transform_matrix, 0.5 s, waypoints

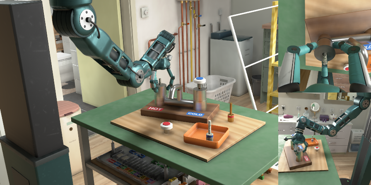R 588 147 128, 0 0 -100, -32 -95 0, 51, tips 0 -33 152, 30 17 153, -30 17 152. Base. Camera -512 -925 631, 63 70 -32, 73 -68 -6
matrix: 0.947 -0.320 -0.003 0.588 -0.320 -0.947 -0.002 0.147 -0.002 0.002 -1.000 0.128; gripper: 0.051; thumb: 0.000 -0.033 0.152; index: 0.030 0.017 0.153; middle: -0.030 0.017 0.152
base: 0.000 0.000 0.000

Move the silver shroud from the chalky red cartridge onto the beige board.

matrix: 0.947 -0.320 -0.002 0.588 -0.320 -0.947 -0.001 0.147 -0.002 0.002 -1.000 0.159; gripper: 0.036; thumb: 0.000 -0.022 0.149; index: 0.014 0.009 0.147; middle: -0.015 0.009 0.147
